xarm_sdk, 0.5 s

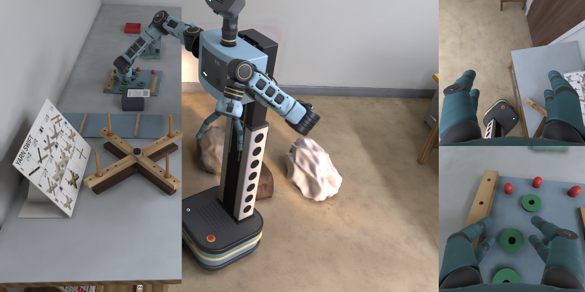R 238 -695 46, -31 -64 -71, -90 43 0, 60, tips 19 -38 131, 19 38 131, -19 38 131, -19 -38 131. L 402 469 436, 42 24 -88, 73 -67 16, 112, tips 19 66 131, 19 -66 131, -19 -66 131, -19 66 131. Base. Camera 1009 1275 1196, -48 -63 -61, -83 55 7
right.set_servo_cartesian([237.6, -694.9, 45.7, 179.8, -45.0, -115.5])
right.set_gripper_position(454)
right.move_thumb(18.7, -37.6, 130.9)
right.move_index(18.6, 38.3, 131.5)
right.move_middle(-18.6, 37.5, 131.4)
right.move_ring(-18.6, -38.0, 131.5)
left.set_servo_cartesian([402.2, 469.2, 436.0, 169.5, -26.9, 52.4])
left.set_gripper_position(850)
left.move_thumb(18.6, 66.1, 131.0)
left.move_index(18.6, -66.1, 131.1)
left.move_middle(-18.6, -66.1, 131.1)
left.move_ring(-18.6, 66.1, 131.0)
base.move(0.0, 0.0, 0.0)

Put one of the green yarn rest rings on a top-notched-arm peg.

right.set_servo_cartesian([236.8, -693.7, 30.8, 179.9, -44.8, -115.6])
right.set_gripper_position(451)
right.move_thumb(18.7, -37.8, 131.0)
right.move_index(18.6, 38.0, 131.5)
right.move_middle(-18.6, 37.2, 131.4)
right.move_ring(-18.6, -38.1, 131.4)
left.set_servo_cartesian([401.5, 470.3, 435.8, 169.4, -27.0, 52.4])
